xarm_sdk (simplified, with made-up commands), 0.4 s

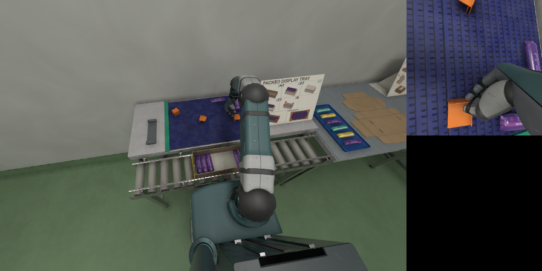R 647 -131 890, -41 -44 -80, 54 58 -60, 2, tips 15 36 124, 21 54 125, 4 53 125. Base. Head -7 56. Camera 10 164 1610, 56 -7 -83, -12 -99 0
arm.set_servo_cartesian([646.9, -131.4, 890.1, -143.0, 0.1, 137.1])
arm.set_gripper_position(20)
arm.move_thumb(14.8, 36.2, 124.4)
arm.move_index(21.0, 54.3, 125.1)
arm.move_middle(3.8, 52.7, 124.7)
base.move(0.0, 0.0, 0.0)
head.move(-6.9, 55.9)

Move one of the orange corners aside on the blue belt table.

arm.set_servo_cartesian([647.0, -131.3, 897.1, -143.0, 0.1, 137.1])
arm.set_gripper_position(0)
arm.move_thumb(15.9, 41.8, 123.1)
arm.move_index(20.7, 51.1, 124.0)
arm.move_middle(3.8, 52.1, 124.7)
